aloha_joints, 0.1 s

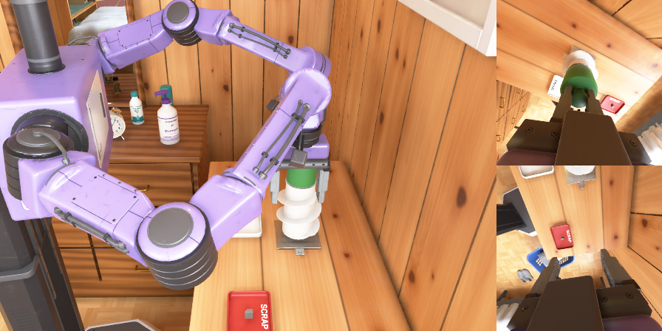R joints 80 50 115 101 33 139 95, 508 -233 312, 0 0 -100, 99 -17 0, 79. L joints 116 -3 50 55 -17 -90 74, 594 -3 276, 0 0 -100, 8 -100 0, 28. Torso joints 764. Camera 285 -879 795, 16 84 -52, 98 -19 0
[2.018, -0.060, 0.867, 0.961, -0.298, -1.570, 1.294, 0.30, 1.395, 0.875, 2.014, 1.759, 0.579, 2.432, 1.655, 0.84, 0.764]

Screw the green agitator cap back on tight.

[1.979, -0.057, 0.878, 0.957, -0.341, -1.548, 1.292, 0.00, 1.393, 0.870, 2.012, 1.750, 0.578, 2.429, 1.653, 0.84, 0.765]
